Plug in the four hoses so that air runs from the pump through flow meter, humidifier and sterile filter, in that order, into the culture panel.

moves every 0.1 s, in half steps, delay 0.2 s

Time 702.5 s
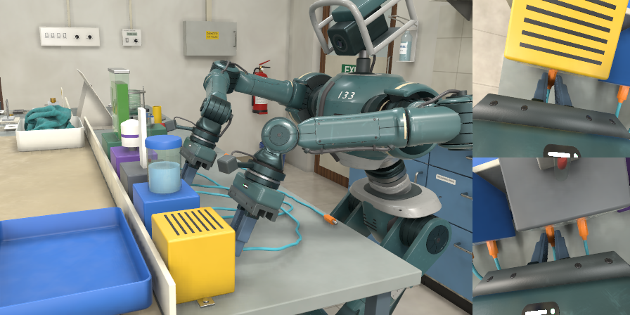C514 R467587505462591483461500592014e489522588 L499586428462591484461500592014e595529432

hold
hold
hold
hold
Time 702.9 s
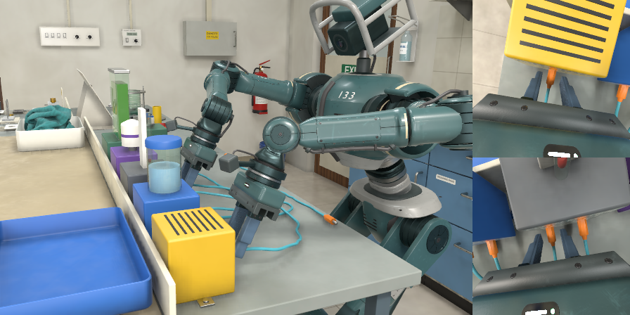C514 R467587505461591483461500592035e489522588 L499585429461591483461500592035e595529432

hold
R515480515500502500500 L517482511
R531462535500506500500 L534462523500494500500
R535458552500518500500 L541456530500482500500
R528466562501530498500 L541464537500470500500e519486501
R523472575501536498500 L542472544502464501500e516482503
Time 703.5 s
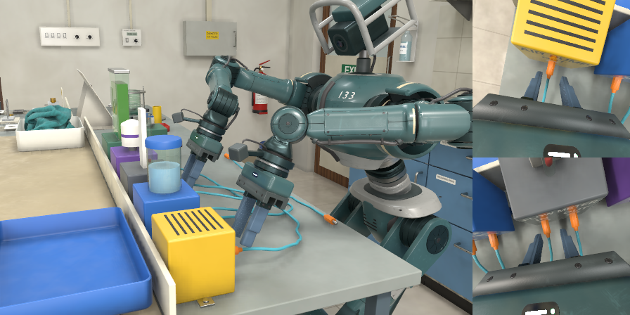C514 R472581512460590486467500594035e489517593 L505579433462591481455500589035e600528432

R524474588500538500500 L548474551502462501500
R522480596500538500500e505468561 L548480555500464500500
R519484604500538500500 L548482557500464500500
R518486607501536498500 L548486561501464498500
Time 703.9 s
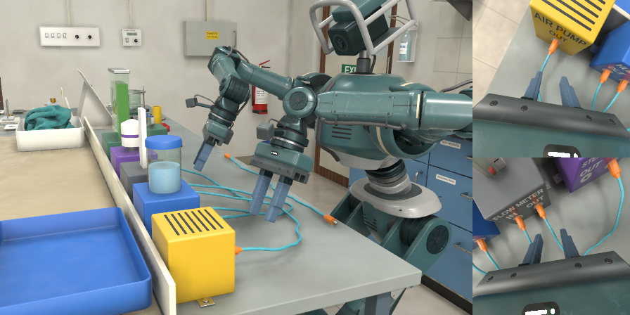C514 R477575530458591497494500600035e489510605 L515574444468590471433500574035e603524433

R517490609501534498500 L548490561501466498500
R514494610500534500500 L544492560500468500500
R514496610500534500500 L544496560502468501500e476472510
R514498610503532499500 L542498559502468501500
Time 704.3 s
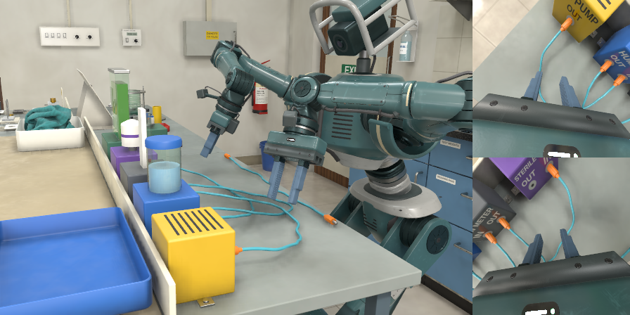C514 R480572554458591508520501598035e490507623 L526571457477590464416500554035e600521434

R514502610503532499500 L544500560503468499500
R513504608501532498500e528512588 L542504559501468498500
R512504609501532498500e535516591 L541506558500468500500
R514508610501532498500e539526592 L541508556500468500500
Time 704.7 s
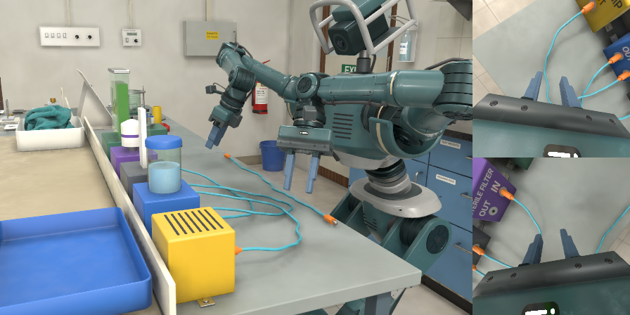C514 R482572575461591517540500592035e493508637 L534571469485591461407500536035e595516436

R515510608500534500500 L541508556503466499500
R516512607500536500500 L539512556503464499500e450468531
R517516605503536499500 L537516552500464500500
R519520599503536499500 L534520549500462500500
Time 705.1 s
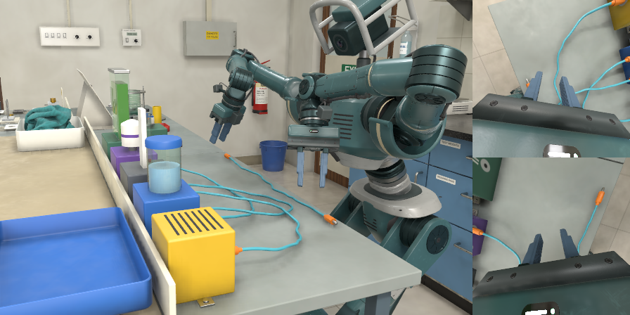C514 R485574599467591525562501579035e501514657 L543573481495591458401500511035e584510440

R519520588500536500500 L530522543502462501500
R520522576500538500500 L526524535502462501500
R521526563503536499500 L521526528503464499500
R523528549503530499500 L515526517501470498500
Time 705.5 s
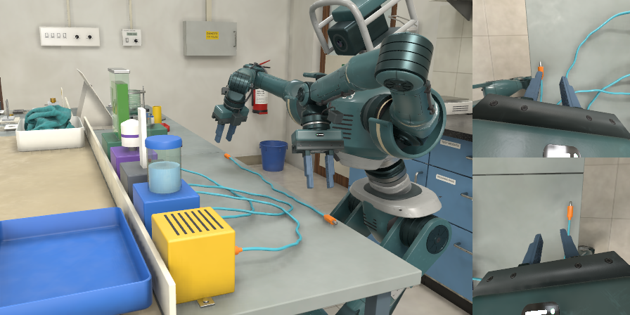C514 R489579622476591534583501556035e515530677 L550578492508591458402500479035e571505448

R521524533500524500500 L509524510500478500500e483502510
R516518518 L503518503500488500500
R512512507 L500512500500496500500
R506506502 L500508500
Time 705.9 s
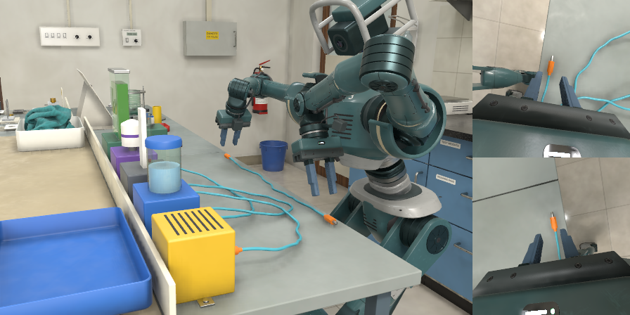C514 R493584630483591538591500541035e521537681 L553583495516590460407500463035e566506450

R502504501 L501504498
hold
R500500500 L500500500
R500498500500502500500
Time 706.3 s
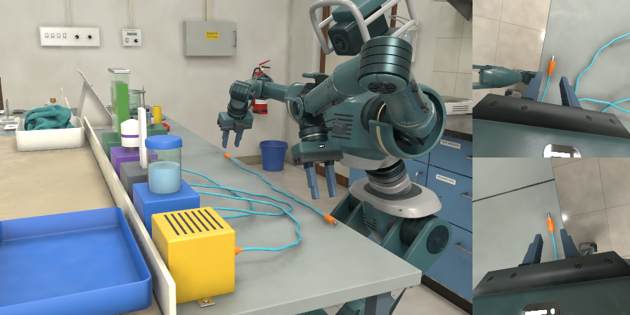C514 R494585630483591538591500541035e522538682 L553584495516591461407500463035e566507450

hold
hold
hold
R495522513 L507522490
R490542524500502500500 L511544479
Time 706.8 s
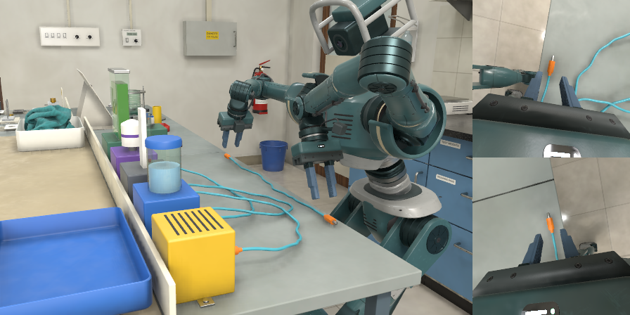C514 R494585630483591538592500540035e522538682 L553584495516591461407500463035e566507450

R492548525 L512550477
R494540519 L510542482
R495528513 L507528488
R497514507 L503514493
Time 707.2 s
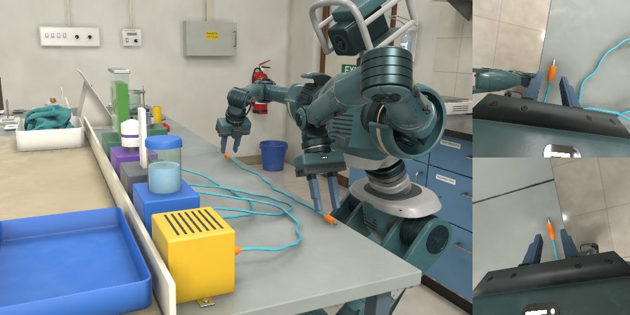C514 R492593634484591539592500539035e526543684 L555592491516591461407500463035e566513447

hold
R500502500
R500500500500500500465 L500500500500500500465
R500500500
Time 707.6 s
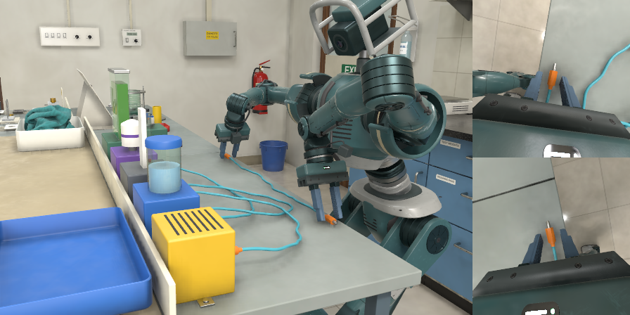C514 R491595636484591539592500539035e527543685 L555595490516591461407500463035e566514446

hold
hold
hold
hold
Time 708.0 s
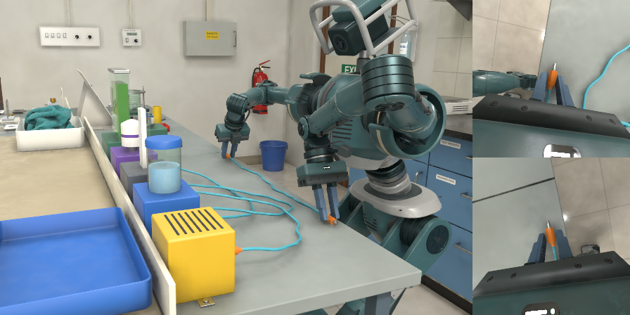C514 R491596636484591539592500539016e527543685 L555595490516591461407500463015e566514446

hold
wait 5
Re496494498
hold
Re496494498
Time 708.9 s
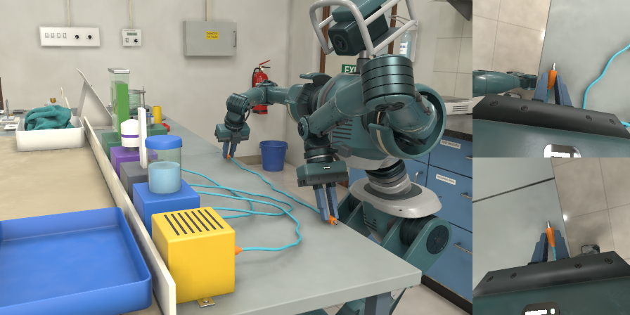C514 R491596636484591539592500539014e527543685 L555595490516591461407500463014e566514446

Re496494498
Re496494498
Re496494498
Re496494498
Re496494498
Re496494498
Re496494498
Re496494498
Re496494498
Re496494498
Re496494498
Re496494498
Re496494498
Re496494498
Re496494498
Re496494498
Re496494498
Re496494498
Re497496501
Re497496501
Re497498501
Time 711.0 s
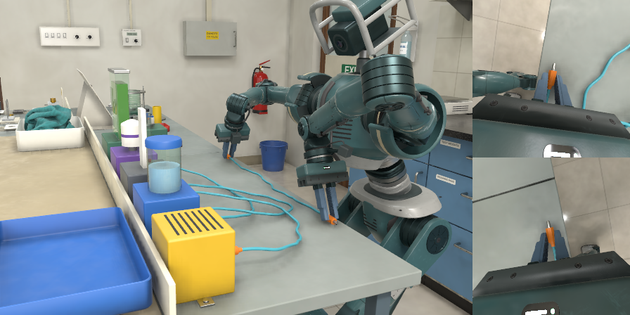C514 R491596636484591539592500539014e527543685 L555595490516591461407500463014e566514446

Re492396488
R499500502e495438496
Re488332471 Le502496501
R500494500e493316465 L499484502
